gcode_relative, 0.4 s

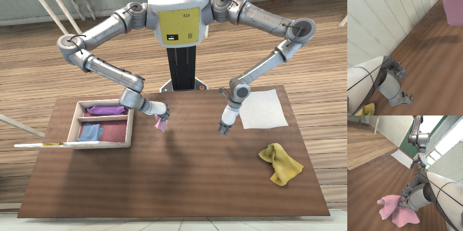R 589 -115 188, 0 0 -100, 0 100 0, 0, tips 17 41 136, 25 57 136, 7 56 137, -11 52 132. L 626 209 103, 0 0 -100, -91 42 0, 53, tips 13 -17 134, 25 -85 135, 6 -86 136, -11 -86 132. Base. Camera 993 12 999, -44 -7 -89, 1 100 -9

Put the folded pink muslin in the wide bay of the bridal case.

T1 G91 G1 X3.5 Y-48.1 Z4.4
T2 G91 G1 X0.0 Y0.0 Z0.0 A0.0 B0.0 C0.0 S53.0
